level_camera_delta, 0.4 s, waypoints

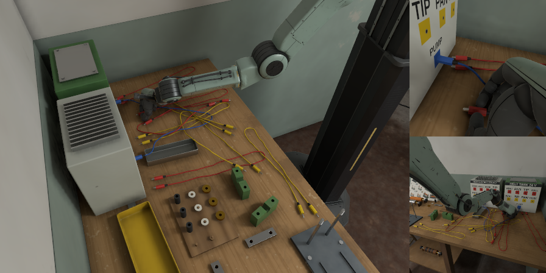R -257 830 869, -40 91 -10, -24 0 97, 3, tips 23 40 128, 24 71 130, 8 52 89, -14 49 80. Base. Camera 827, 0 74 67, 100 1 0

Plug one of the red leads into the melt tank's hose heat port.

R500503500500500499497t500502499i501495498m500500499r500500498 B500500500
